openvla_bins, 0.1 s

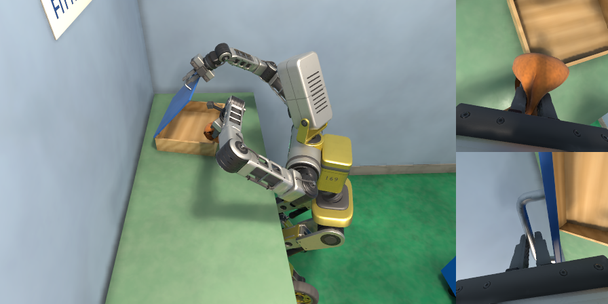R -185 -321 1367, -79 47 39, 61 64 47, 12. L -49 -77 1319, -36 47 81, 61 -53 58, 17. Base. Camera 1794, 1 -74 -68

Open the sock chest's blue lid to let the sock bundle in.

128 128 128 128 128 128 20 125 121 135 132 126 133 33 128 128 128
